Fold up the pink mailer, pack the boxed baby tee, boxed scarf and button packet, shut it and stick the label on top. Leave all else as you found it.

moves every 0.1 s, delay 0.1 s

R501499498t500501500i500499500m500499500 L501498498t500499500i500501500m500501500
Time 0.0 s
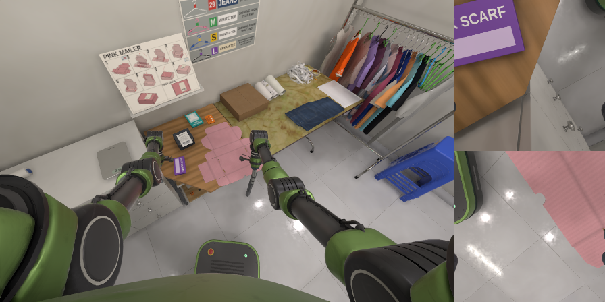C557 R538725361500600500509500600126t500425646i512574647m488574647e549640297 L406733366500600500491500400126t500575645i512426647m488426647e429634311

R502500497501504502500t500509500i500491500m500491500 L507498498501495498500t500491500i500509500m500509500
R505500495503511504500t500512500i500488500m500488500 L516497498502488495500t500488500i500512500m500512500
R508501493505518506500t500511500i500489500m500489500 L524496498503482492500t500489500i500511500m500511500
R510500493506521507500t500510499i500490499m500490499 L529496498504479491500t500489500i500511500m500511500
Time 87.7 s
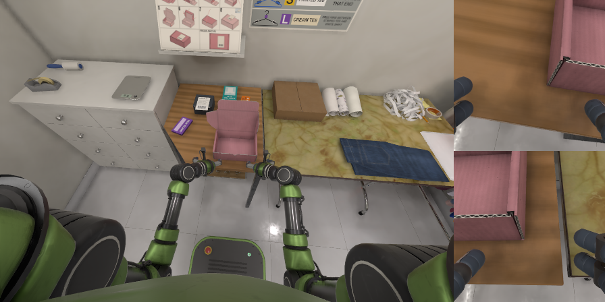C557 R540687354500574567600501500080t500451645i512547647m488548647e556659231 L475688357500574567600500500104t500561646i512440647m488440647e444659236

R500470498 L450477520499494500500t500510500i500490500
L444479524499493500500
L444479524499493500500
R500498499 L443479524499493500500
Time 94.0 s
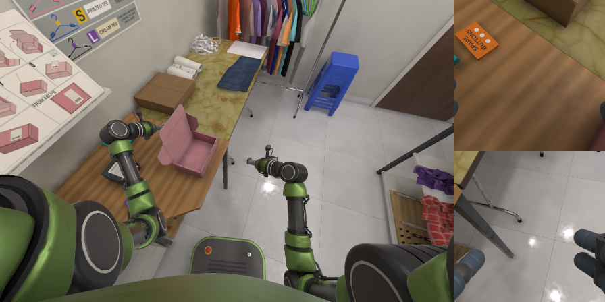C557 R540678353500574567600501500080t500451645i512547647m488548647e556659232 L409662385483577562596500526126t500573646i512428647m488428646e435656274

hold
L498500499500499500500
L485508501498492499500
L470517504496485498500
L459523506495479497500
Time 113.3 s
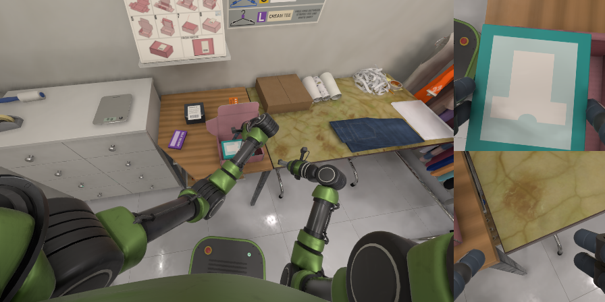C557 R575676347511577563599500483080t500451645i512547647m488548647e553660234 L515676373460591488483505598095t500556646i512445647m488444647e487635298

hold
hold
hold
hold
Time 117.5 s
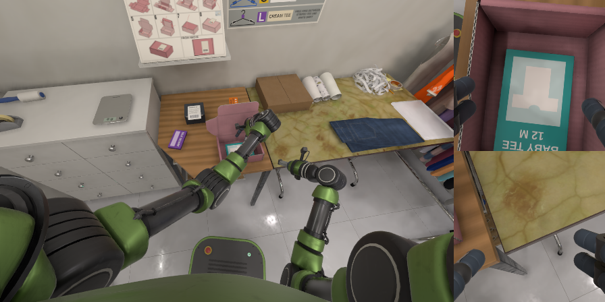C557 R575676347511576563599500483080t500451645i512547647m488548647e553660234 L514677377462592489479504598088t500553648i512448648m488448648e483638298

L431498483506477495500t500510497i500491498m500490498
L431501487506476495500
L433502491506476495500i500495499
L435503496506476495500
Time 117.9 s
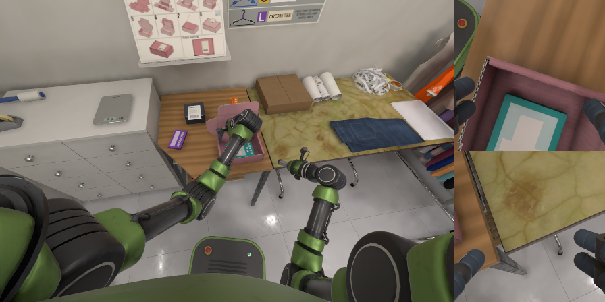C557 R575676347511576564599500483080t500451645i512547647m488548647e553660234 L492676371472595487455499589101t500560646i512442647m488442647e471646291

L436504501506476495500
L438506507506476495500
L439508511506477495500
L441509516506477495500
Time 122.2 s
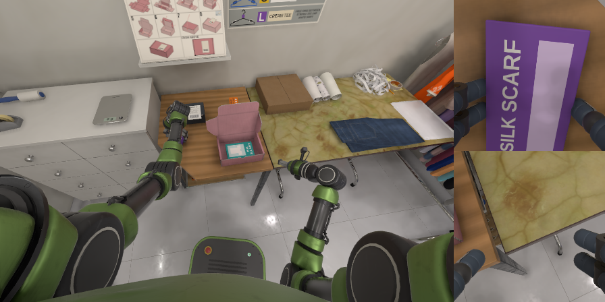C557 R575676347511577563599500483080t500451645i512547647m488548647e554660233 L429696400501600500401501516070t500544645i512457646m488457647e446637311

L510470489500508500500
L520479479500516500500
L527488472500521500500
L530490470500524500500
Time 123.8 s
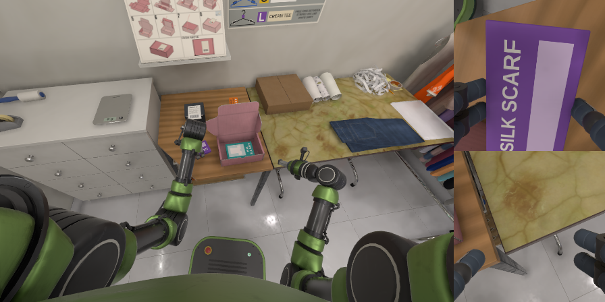C557 R575676348511576563599500483080t500451645i512547647m488548647e553660234 L465679366500600500460500592070t500544645i512457647m488457647e452657272

L536492474499522499500
L542493480499518499500
L553495492500512499500
L561497502
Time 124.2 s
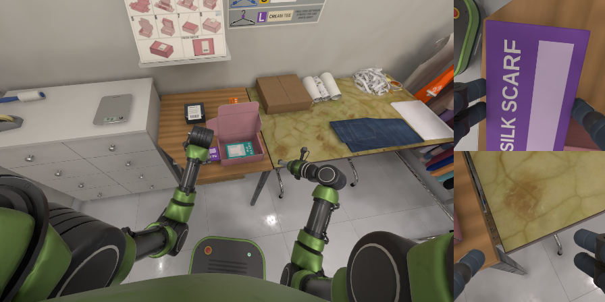C557 R575676348511576563599500483080t500451645i512547647m488548647e554660234 L478677359500600499481501598070t500544645i512457647m488457647e454658269

L567498509500502500500
L568499512
L566499518
L561499526
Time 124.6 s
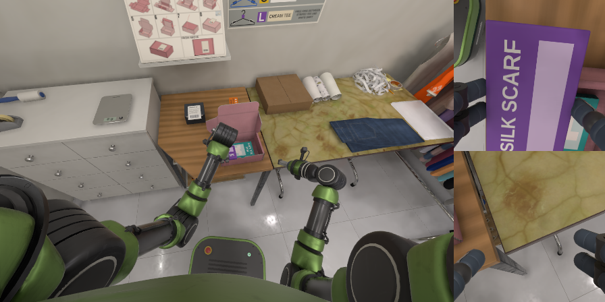C557 R575676348511577563599500483080t500451645i512547647m488548647e553660234 L501677363499600499483501599070t500544645i512457647m488457647e463654278

L553499538
L544499545
L529499535
L514498519
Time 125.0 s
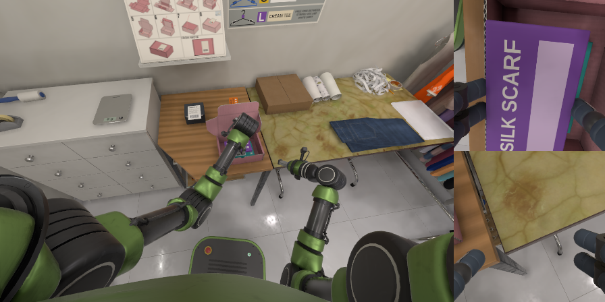C557 R575676348511577563599500483080t500451645i512547647m488548647e553660234 L516677374499600498483501599070t500544645i512457647m488457647e472648288

hold
hold
hold
hold
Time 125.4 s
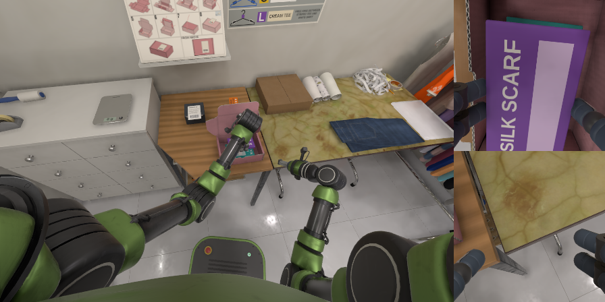C557 R575676347511576564599500483080t500451645i512547647m488548647e553660234 L518677377500600499483501599070t500544645i512457647m488457647e475645292

L499515507500499499500
L499529512
L499539511500499500500
L500537506
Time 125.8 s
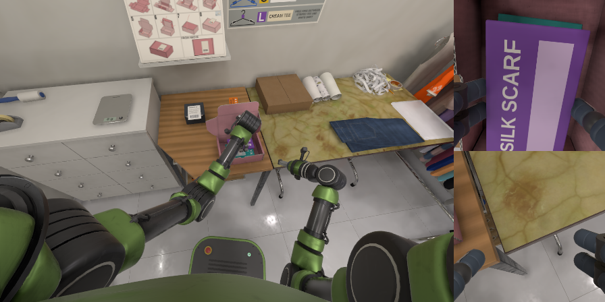C557 R575676347511577563599500483080t500451645i512547647m488548647e553660234 L518684380500600498482502598070t500544645i512457647m488457647e474644293

L500530501
L500521499
L499515499
L499512499t500486499i500511499m500511499
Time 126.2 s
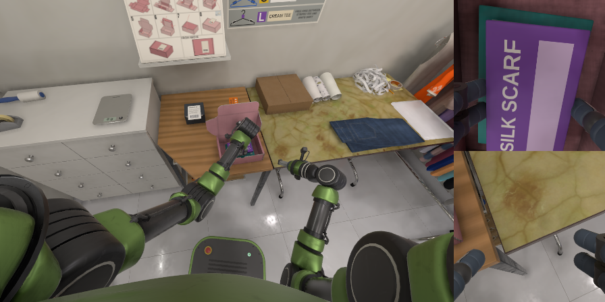C557 R575676347511576563599500483080t500451645i512547647m488548647e553660234 L518693381500600499482501598070t500544645i512457647m488457647e474645292

Lt500495500i500504500m500504500
Lt500501500i500499500m500499500
L499501499t500502500i500498500m500498500
Lt500503500i500497500m500496500
Lt500504500i500495500m500495500
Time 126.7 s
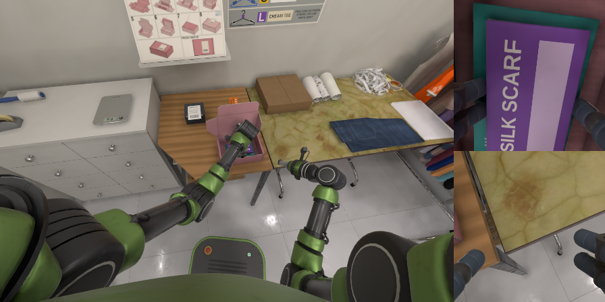C557 R575676348511576563599500483080t500451645i512547647m488548647e553660234 L518695381500600499482501598074t500547645i512456646m488455646e474645292

Lt500508500i500491500m500491500
Lt500506500i500491500m500491500
Lt500503500i500491500m500492500
Lm500494500
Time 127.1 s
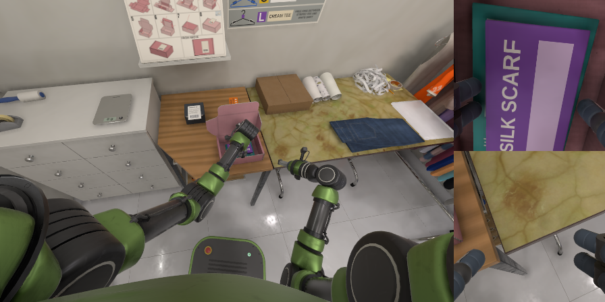C557 R575676347511576563599500483080t500451645i512547647m488548647e553660234 L518695381500600499482501598089t500553645i512447646m488447646e474645292

Li500499500m500499500
Li500502500m500501500
Li500503500m500502500
Li500503500m500503500
L500497499
L500487499m500503500
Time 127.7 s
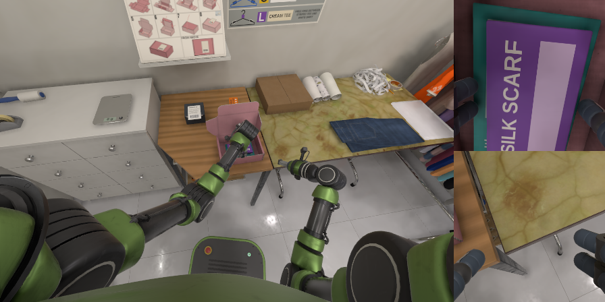C557 R575676347511576563599500483080t500451645i512547647m488548647e553660234 L518695381500600499482501598089t500553645i512448646m488447646e474645292

L500473497
L501454493m500501500
L500443487t500504500i500497500m500496500
L493443476t500512500i500488500m500488500
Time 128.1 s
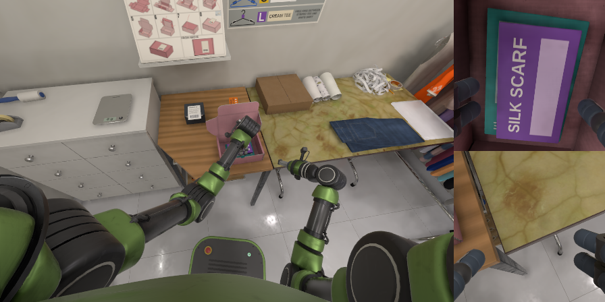C557 R575676347511576563599500483080t500451645i512547647m488548647e553660234 L518683379500600499482501598088t500553645i512448646m488448646e474645292

L484451465t500515500i500485500m500485500
L476459457m500488500
L473462454
L473463453
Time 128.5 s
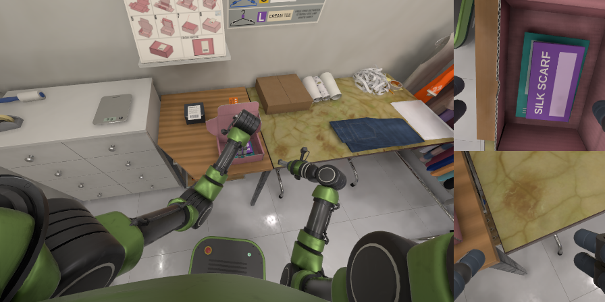C557 R575676347511576564599500483080t500451645i512547647m488548647e553660234 L512668367500600500482500598117t500568645i512434647m488434647e471649286

L474463453
L474463453
L475465456
L481475468
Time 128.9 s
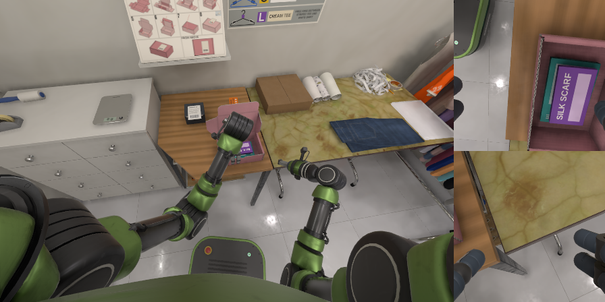C557 R575676348511576563599500483080t500451645i512547647m488548647e553660234 L504655352501600500482500598118t500568645i512433646m488433647e467653279

hold
L496496494
hold
hold
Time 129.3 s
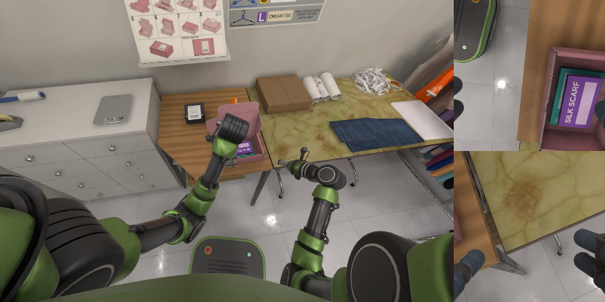C557 R575676348511576563599500483080t500451645i512547647m488548647e553660234 L502652348500600499482501598118t500568645i512433646m488433647e467653278

hold
B501499498
B506496493
B513490486
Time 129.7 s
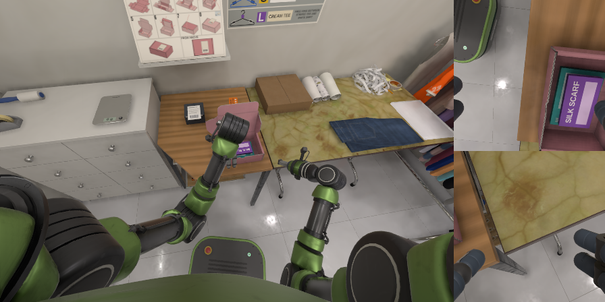C557 R576676348511576564599500483080t500451645i512547647m488548647e554660235 L502652348500600499482501598118t500568645i512433646m488433647e467653279

B519484478
B525479471
B531474464
B537469457
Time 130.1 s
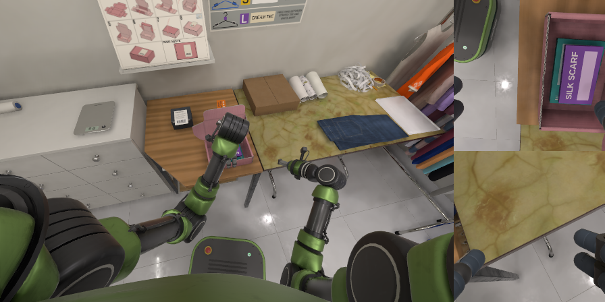C557 R576676348511576564599500483080t500451645i512547647m488548647e554660234 L502652348500600499482501598118t500568645i512433646m488433647e467653279

B541465451
B545461446
B549458442
B552455439
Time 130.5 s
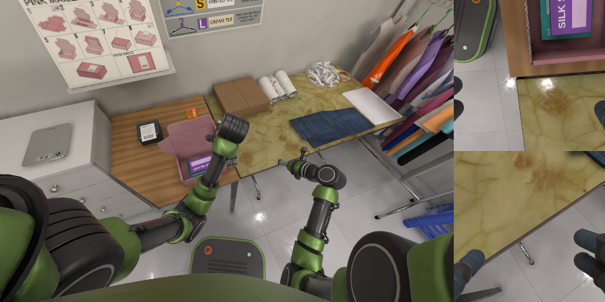C557 R576676348511576563599500483080t500451645i512547647m488548647e554660234 L502652348500600499482501598118t500568645i512433646m488433647e467653279

B553453436
B554451435
B555451434
B555452434
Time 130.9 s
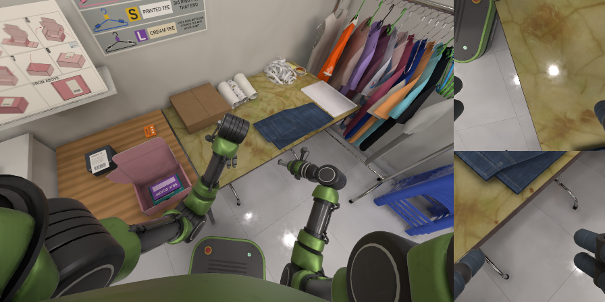C557 R575676347511577563599500483080t500451645i512547647m488548647e554660234 L502652347500600499482501598118t500568645i512433646m488433647e467653278

B554453435
B552454437
B550456440
B547459444
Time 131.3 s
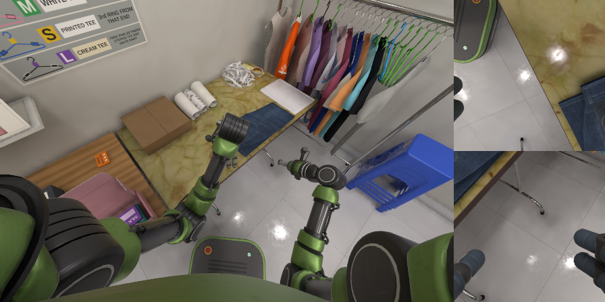C557 R575676347511577563599500483080t500451645i512547647m488548647e551659232 L502652347500600499482501598118t500568645i512433646m488433647e463653274

B543463450
B538468455
B533472461
B527477467
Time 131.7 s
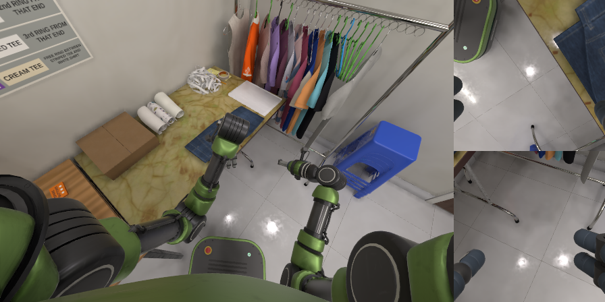C557 R575676347511577563599500483080t500451645i512547647m488548647e551659232 L501652347500600499482501598118t500568645i512433646m488433647e464653275

B521482475
B515488482
B509493490
hold
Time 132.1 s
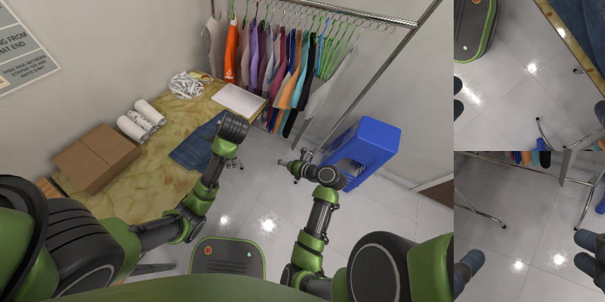C557 R575676347511577563599500483080t500451645i512547647m488548647e552659233 L501652347500600499482501598118t500568645i512433646m488433647e465653277

hold
hold
hold
hold
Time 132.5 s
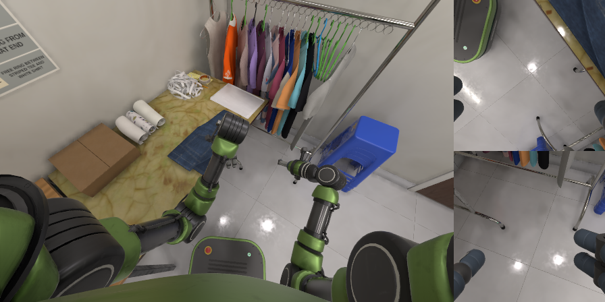C557 R575676348511576564599500483080t500451645i512547647m488548647e554660234 L502652348500600499482501598118t500568645i512433646m488433647e467653279

R520495505500504500500t500497500i500504500m500503500 L496498502499494494500
R539490509500507500500t500496500i500505500m500504500 L491496503498489489500
R555485513500510500500i500504500 L487494505498485484500
R559485514500511500500 L487494505498484483500
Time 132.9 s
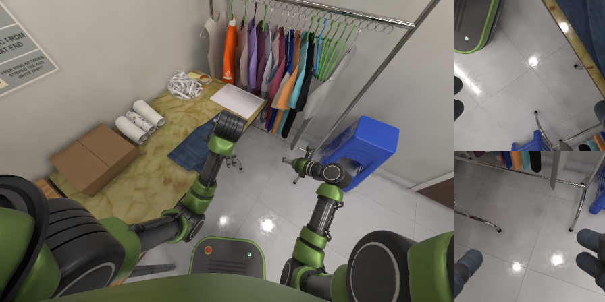C557 R585674350515576563597500477086t500448645i512551647m488551647e556660239 L500651349510599498473505596118t500568645i512433646m488433647e465653279

R560485515500512500500 L487493506498483482500
R561485514500512500500 L488493505497483483500
R561484514500512499500 L488493505497483483500
R561484514500512499500 L487494505497483483500
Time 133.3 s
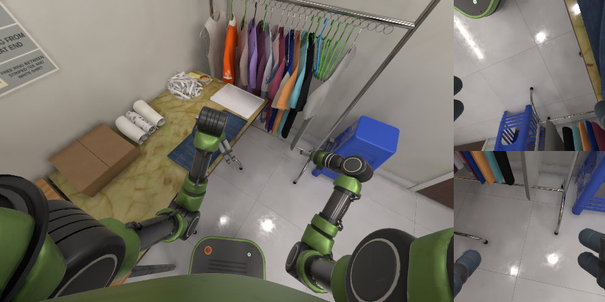C557 R606669355522577560593501464087t500447645i512552647m488551647e563659250 L496649351530595499456515589118t500568645i512433646m488433647e460654280

R560484515500512499500 L487494505498483482500
R560484515500512499500 L487494505498483482500
R560484515500512500500 L488495504498483483500
R557485514500512500500 L488495504498483483500
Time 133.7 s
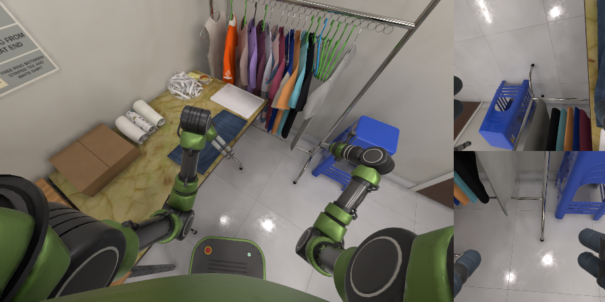C557 R627664361531577556588500452087t500447645i512552647m488551647e574656260 L493647353549587504444528578118t500568645i512433646m488433647e456655279

R540489509 L488495504497483483500
R521493504 L487495505497483482500
L487494505498483482500
R500497499500501499500 L487494504498483483500
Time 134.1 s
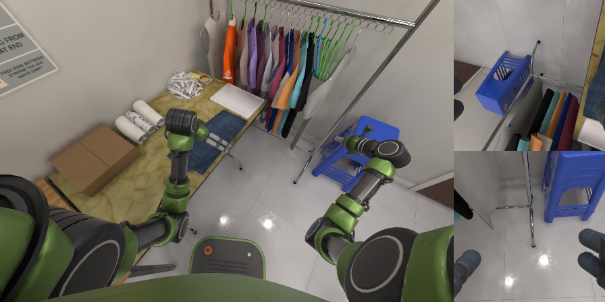C557 R637662363534577554584501446087t500447645i512552647m488551647e579653265 L489645354562577512437540567118t500568645i512433646m488433647e452656276

L487495504498483483500
L488495504497483483500
L488495504497483482500
L489494504498483482500
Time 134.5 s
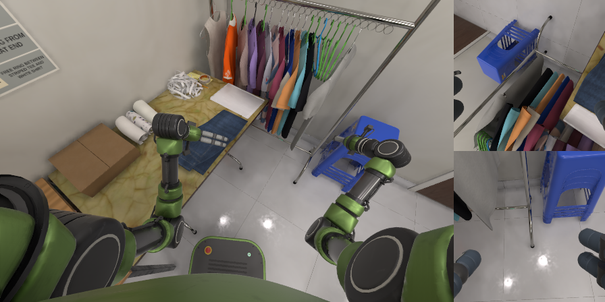C557 R637661363535577554584500445087t500447645i512552647m488551647e579653265 L486643357574562525435557551118t500568645i512433646m488433647e448657271

L488495504498483483500
L489495504498483483500
L489495504498483483500
L489495504498483482500
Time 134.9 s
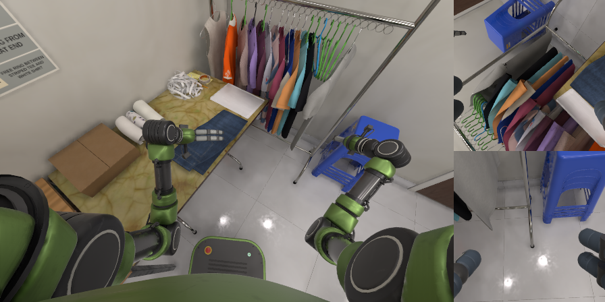C557 R637661363535577554584500445087t500447645i512552647m488551647e579653265 L482641359579548539439571536118t500568645i512433646m488433647e447659265

L489495504498483482500
L489495504498483482500
L489495504497483483500
L489495504497483483500
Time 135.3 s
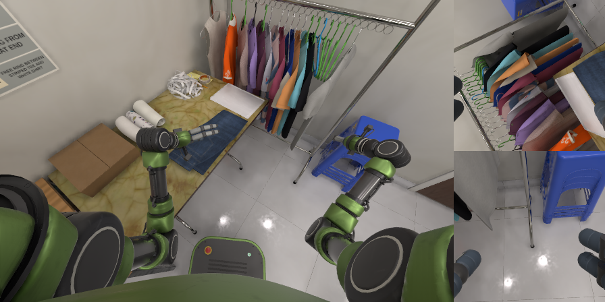C557 R637661363535577554584500445087t500447645i512552647m488551647e579653265 L479639361578533554449583523118t500568645i512433646m488433647e446659259

L490495504498484483500
L490495504498484483500
L493496502499489488500
hold
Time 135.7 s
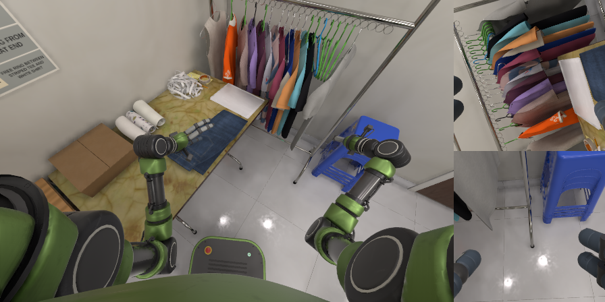C557 R637661363535577554584500445087t500447645i512552647m488551647e579653265 L476638363572520566463592513118t500568645i512433646m488433647e446660253

L498499500500498498500
hold
hold
hold
hold
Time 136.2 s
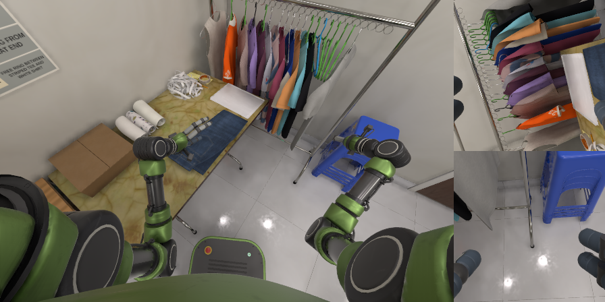C557 R637661363535577554584500445087t500447645i512552647m488551647e579653265 L475637363571519568464593512118t500568645i512433646m488433647e446660252

hold
R499499499 L500499498
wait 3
L496498500498495494500
L493496502496490488500
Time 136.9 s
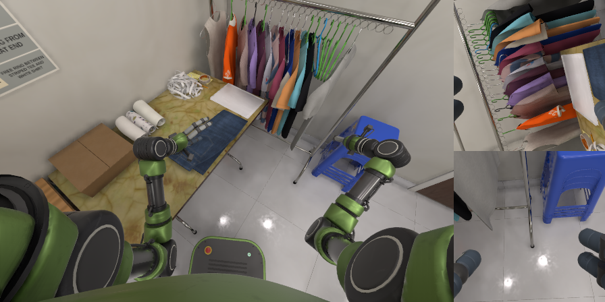C557 R637661363535577554584500445087t500447645i512552647m488551647e579653265 L475637363571519568464593512118t500568645i512433646m488433647e446660252

R499499499 L491495504493487484500
L490494504491487482500
L490494505490487482500
R499499500 L490494505489487482500
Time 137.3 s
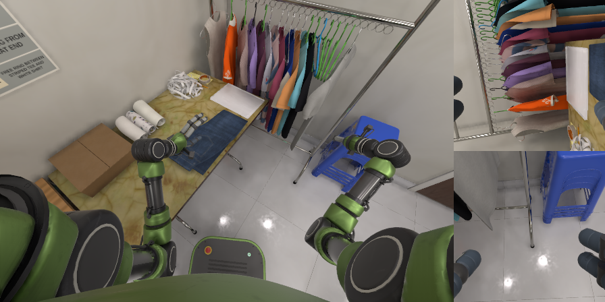C557 R637661363535577554584500445087t500447645i512552647m488551647e579653265 L472635365563512577483599498118t500568645i512433646m488433647e446660251

L490494505489487482500
L490494505489488482500
L490493504490488482500
L490493505490488482500
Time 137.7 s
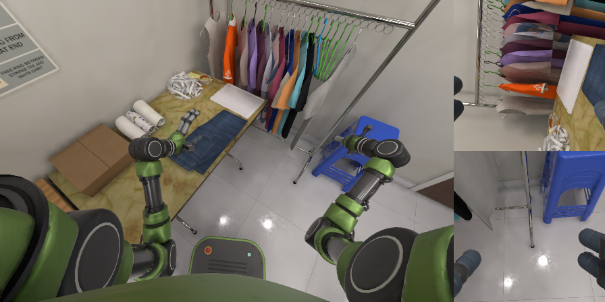C557 R637661363535577554584500445087t500447645i512552647m488551647e579653265 L469634367554511583502599486118t500568645i512433646m488433647e446660252

L490493505490487482500
L490494505489487482500
L490494505489487482500
L490494505490488482500
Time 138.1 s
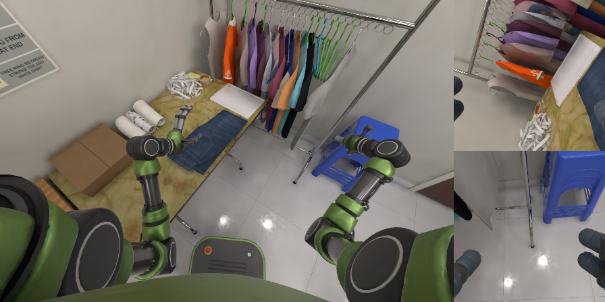C557 R637661363535577554584500445087t500447645i512552647m488551647e579653265 L465631369542512590529592475118t500568645i512433646m488433647e445660254

L490493505490488482500
L490493505490488482500
L490493505490487482500
L490493505490487482500
